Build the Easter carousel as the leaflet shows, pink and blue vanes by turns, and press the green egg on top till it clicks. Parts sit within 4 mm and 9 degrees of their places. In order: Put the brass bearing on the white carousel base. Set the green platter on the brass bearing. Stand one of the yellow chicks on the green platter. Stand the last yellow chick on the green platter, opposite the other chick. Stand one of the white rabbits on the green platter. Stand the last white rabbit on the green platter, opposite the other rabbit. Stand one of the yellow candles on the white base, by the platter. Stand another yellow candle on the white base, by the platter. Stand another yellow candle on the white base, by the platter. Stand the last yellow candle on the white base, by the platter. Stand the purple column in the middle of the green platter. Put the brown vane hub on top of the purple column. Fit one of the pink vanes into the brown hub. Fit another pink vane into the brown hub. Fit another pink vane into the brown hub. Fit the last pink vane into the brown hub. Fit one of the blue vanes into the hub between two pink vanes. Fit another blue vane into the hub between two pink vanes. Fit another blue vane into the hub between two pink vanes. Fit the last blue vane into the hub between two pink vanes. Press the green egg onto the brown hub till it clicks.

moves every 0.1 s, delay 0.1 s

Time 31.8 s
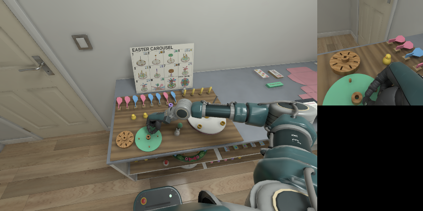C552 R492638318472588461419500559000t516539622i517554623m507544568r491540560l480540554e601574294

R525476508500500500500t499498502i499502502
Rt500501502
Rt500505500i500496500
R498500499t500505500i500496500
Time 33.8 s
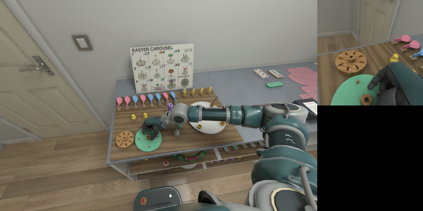C552 R486646313472588461419500559021t515522625i515572625m506544574r490540566l478539560e595581297

hold
R499501499
hold
Rt500504500i500498500
Rt500506500i500495500
hold
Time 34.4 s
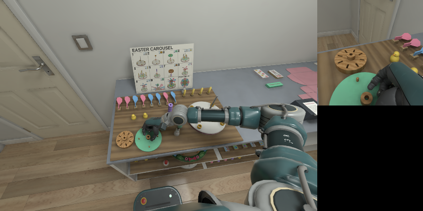C552 R486647314472588461419500559020t516522625i515571625m506544574r490540566l478539560e595582297

Rt499506500i500495500
Rt499505500i500495500
Rt499501500i500495500
Rt499500499i500495500
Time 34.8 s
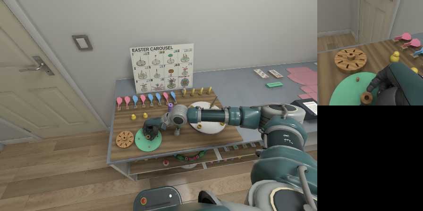C552 R486647314472588461419500559013t516526625i516564626m506544574r490540566l478539560e595582297

R499501499i500495500
Ri500494500
Rt499505499i500497499
Rt500510498i501493497m500500498r500501499l501501498
Rt501515497i502489496m501500497r500500497
R500499498t501515497i502488496l501501497
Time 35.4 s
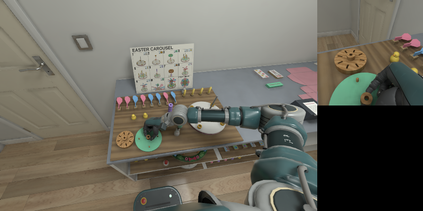C552 R486647314472588461419500559011t516527624i516561625m506544573r490540565l479539559e595582297

R499491499i502487496m500500497r500500497e502492502
R501480500t500510497i501489496m500500497r500500497l501500498
R509468503t501509498i501490497m500500497r500500497l500500498
R521462507t501507498i501492497m500500497r500500497l500500498
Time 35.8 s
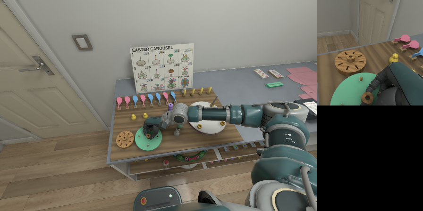C552 R486644314472588461419500559009t515528624i516561625m506544570r490540562l479540556e596579297

R535461513t501510498i501491498m500500497r500501497l500500498
R545463517500501500500t501511497i501490497m500500497r500501497l500501498
R549464519t501513497i502489497m500500497l500501498
R549464519i502488496m500500497r500501498l500501498
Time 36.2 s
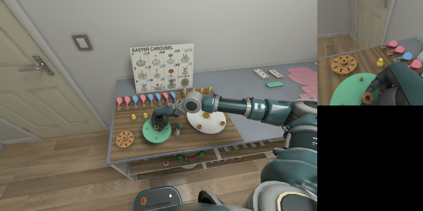C552 R500628319472588462420500560010t516528624i515561625m507544566r490541558l478540553e606569290

R549465519m500501498
R549464519m500501498r500501499l500501499
R549464519499501500500r500502499
R549465519
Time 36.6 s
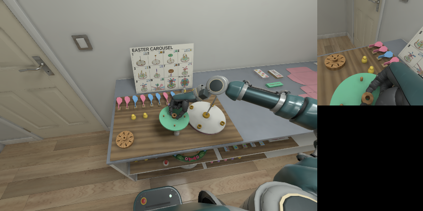C552 R523612328471588462420500560010t516528624i516561625m507545563r490542556l478542551e616561275

R549465519
R549464519500500500500
R550465519e504491493
R550468519e501492499
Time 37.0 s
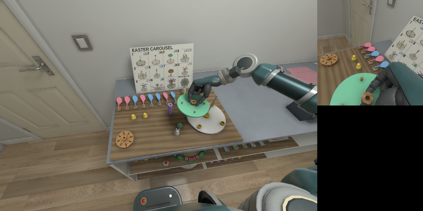C552 R544597337470588462421500561010t516528624i516561625m507545562r490543556l478542551e618557270

R552481520e499496503
R552497520500501499500e498500505
R540512516e498502505
R524519509
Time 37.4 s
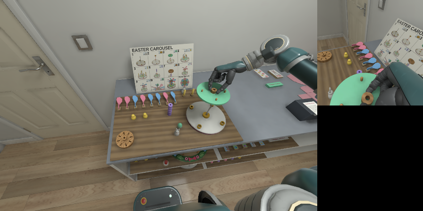C552 R566592345470588463422499562010t516528624i516561625m507545562r490543556l478542551e618557271

R509515503
hold
hold
hold
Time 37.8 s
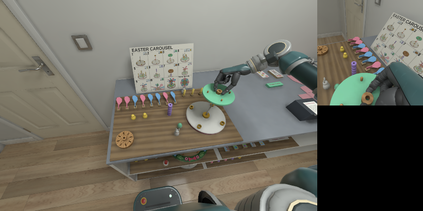C552 R570596347470588462421500562010t516528624i516561625m507545562r490543556l478542551e617557272

hold
R499501499
R499503498
R499504498
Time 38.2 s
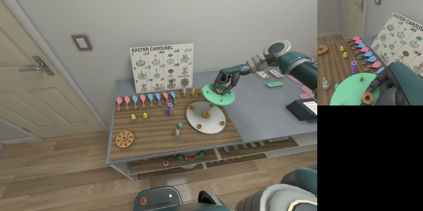C552 R570597347470588462422500562010t516528624i516561625m507545562r490543556l478542551e617557272

R499505498
R499505499
R499505499
R499503499
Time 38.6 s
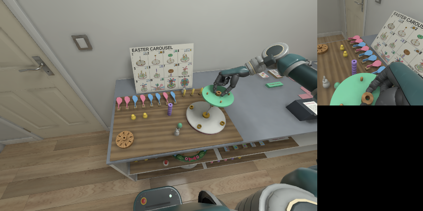C552 R570599347470588462421500562010t516528624i516561625m507545562r490543556l478542551e617558272

hold
hold
R499501498
R499511499500498500500
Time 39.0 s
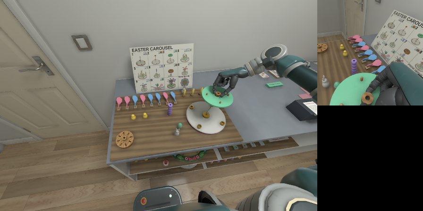C552 R570600347470588462422500562010t516528624i516561625m507545562r490543556l478542551e618558272

R498523499500496500500
R498531499500495500500
R498534499500494500500
R499535499500494500500
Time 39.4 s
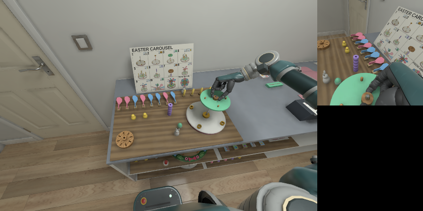C552 R570610347472588461418500557010t516528624i516561625m507545562r490543556l478542551e616561275

R499535499500494500500
R498535499501494500500
R498535500501494499500
R499534500500494499500t502513496e489511516
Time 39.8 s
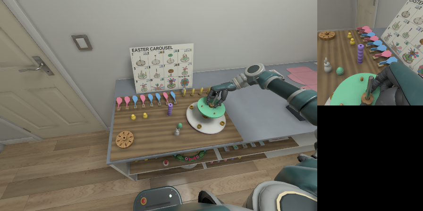C552 R570625347476588458413500550010t516528624i516561625m507545562r490543556l478542551e613566280

R499532499500495500500
R499525499501497500500
R499518499501498500500
R499508499
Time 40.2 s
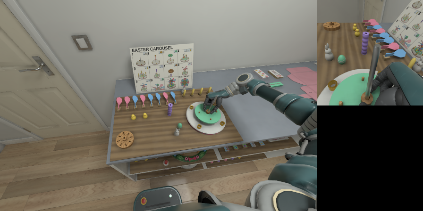C552 R570638347478588457410500544010t518528624i516560625m507545562r490543556l478542551e610570283

hold
R499499499500500499500
hold
Rt499513497
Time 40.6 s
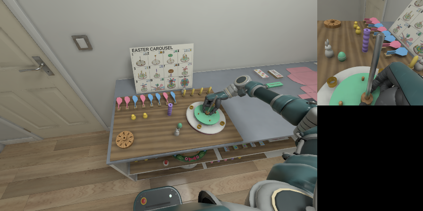C552 R570639347479588457410500544010t518528624i516560625m507545562r490543556l478542551e609571284

Rt499510498i501491498
Rt500503499i501497499
Rt500499500i500501500
Ri500501500
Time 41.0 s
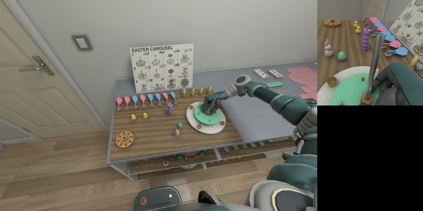C552 R570639347479588457410500544011t517527624i516561625m507545562r490543556l478542551e609571284

Rt500499500i499502500
Rt500498500i499502500
Rt500495500i500507500m500500502r500499501l500499501
Rt499496500i500507500r500499502l500500503
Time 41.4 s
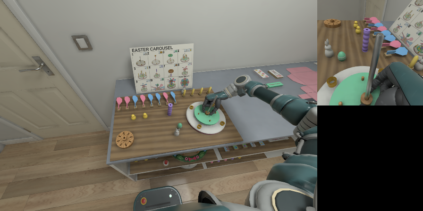C552 R570639347479588457410500544016t517524624i515565626m507545563r490543556l478542551e609571284

Rt498499500m500499507r500498506l500499504
R499499498m500500506r500499504l501497504
R499497499m499500506r500499506l501498505
R501489502m500500502r500499505
